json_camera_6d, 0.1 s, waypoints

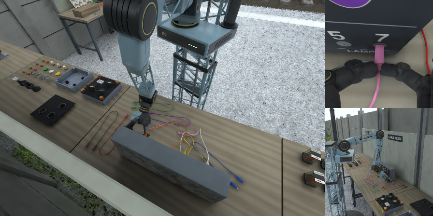R -160 181 894, -30 92 26, -89 -37 28, 0, tips 0 -13 156, 30 102 174, 0 10 158, -30 98 175. Camera 855, -3 -62 -78
{"arm": {"position": [-0.160, 0.181, 0.894], "rotation": [-0.351, 0.143, -0.925, -0.887, -0.367, 0.280], "gripper": 0.000, "thumb": [0.000, -0.013, 0.156], "index": [0.030, 0.102, 0.174], "middle": [0.000, 0.010, 0.158], "ring": [-0.030, 0.098, 0.175]}}

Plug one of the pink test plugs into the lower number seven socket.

{"arm": {"position": [-0.167, 0.191, 0.887], "rotation": [-0.350, 0.139, -0.927, -0.887, -0.367, 0.280], "gripper": 0.000, "thumb": [0.000, 0.004, 0.146], "index": [0.030, 0.107, 0.171], "middle": [0.000, -0.016, 0.141], "ring": [-0.030, 0.094, 0.176]}}
